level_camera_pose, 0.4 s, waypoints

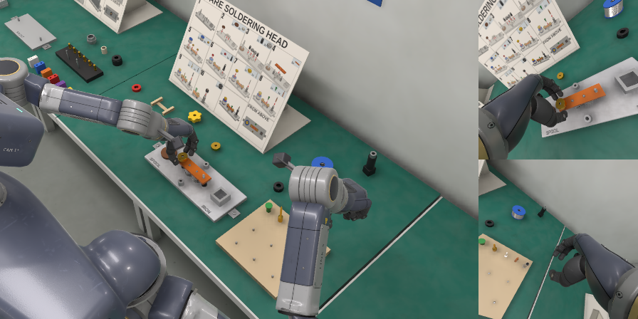R 193 905 653, 0 100 0, 74 0 67, 30, tips 15 24 124, 24 69 125, 6 69 125, -10 40 66, -22 39 59. L -151 1039 947, 0 100 -1, -63 -1 -78, 31, tips 15 -24 124, 24 -70 125, 6 -70 125, -10 -40 66, -21 -39 60. Base. Camera 1097, 0 74 67, 100 0 0
R548726413500600500574500567030t500500500i500500500m500500500r500500500l500500500 L462760487500600499437499422031t500500500i500500500m500500500r500500500l500500500 B500500500

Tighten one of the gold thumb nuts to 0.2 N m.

Rt499500500i500501500m500501500 L462760487500600499519499402031m500499500
